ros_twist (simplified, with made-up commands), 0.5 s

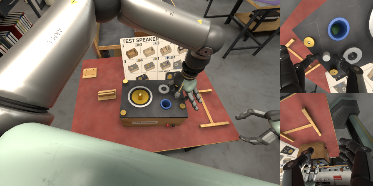R 363 -371 963, -6 57 -82, -99 -11 -1, 70, tips 0 -45 145, 23 44 147, 0 43 147, -23 43 147. L 463 -96 965, 0 1 -100, 40 92 0, 33, tips 0 26 145, 23 -100 131, 0 -25 146, -23 -100 132. Base. Camera 122 12 1472, 52 12 -85, 23 -97 0

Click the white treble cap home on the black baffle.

right_twist: {linear: {x: 0.000, y: 0.000, z: 0.000}, angular: {x: 0.00, y: 0.00, z: 0.00}}
right_gripper: {position: 0.071}
right_thumb: {thumb_x: 0.000, thumb_y: 0.000, thumb_z: 0.000}
right_index: {index_x: 0.000, index_y: 0.000, index_z: 0.000}
right_middle: {middle_x: 0.000, middle_y: 0.000, middle_z: 0.000}
right_ring: {ring_x: 0.000, ring_y: 0.000, ring_z: 0.000}
left_twist: {linear: {x: 0.000, y: 0.001, z: 0.035}, angular: {x: 0.00, y: 0.00, z: 0.00}}
left_gripper: {position: 0.033}
left_thumb: {thumb_x: 0.000, thumb_y: 0.000, thumb_z: 0.000}
left_index: {index_x: 0.000, index_y: 0.000, index_z: 0.000}
left_middle: {middle_x: 0.000, middle_y: 0.000, middle_z: 0.000}
left_ring: {ring_x: 0.000, ring_y: -0.001, ring_z: -0.002}
cmd_vel: {linear: {x: 0.000, y: 0.000}, angular: {z: 0.000}}
